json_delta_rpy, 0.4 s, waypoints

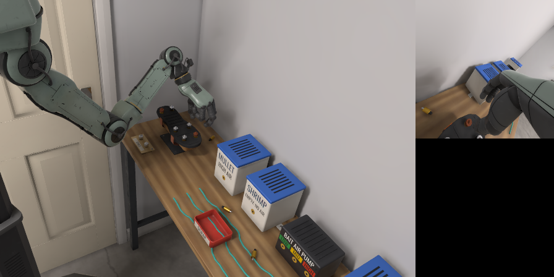R 659 -127 197, 6 -4 -100, 4 -100 4, 49, tips 20 17 149, 31 84 150, 8 86 150, -13 48 80. Base. Camera -297 -788 1014, 66 43 -62, 60 -79 9

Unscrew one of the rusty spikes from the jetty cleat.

{"arm": {"position": {"x": 8.9, "y": 16.2, "z": -2.7}, "rotation": {"roll": 1.8, "pitch": 3.6, "yaw": 2.4}, "grip": 0.30, "thumb": {"thumb_x": 0.0, "thumb_y": 6.4, "thumb_z": -0.9}, "index": {"index_x": 0.0, "index_y": -4.1, "index_z": 0.0}, "middle": {"middle_x": 0.0, "middle_y": -6.3, "middle_z": 0.0}, "ring": {"ring_x": 0.0, "ring_y": 0.0, "ring_z": -0.1}}}
